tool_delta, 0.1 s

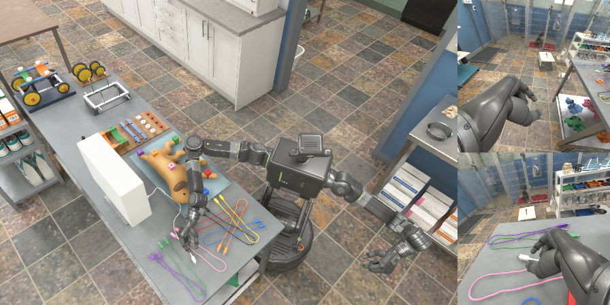R -105 1399 600, 35 71 -61, -87 0 -49, 9, tips 15 30 124, 15 65 125, 7 43 74, -10 40 66, -22 39 59. L 615 1249 495, -60 75 28, 43 0 90, 9, tips 15 -29 124, 15 -64 125, 6 -44 74, -10 -40 66, -21 -39 59. Base. Camera 1446, 3 76 65, 100 -5 0

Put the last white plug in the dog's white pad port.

R503509528502500498500t500500500i500500500m500500499r500500500l500500500 L500500500500500500501t500500500i500499500m500500499r500500500l500500500 B500500500
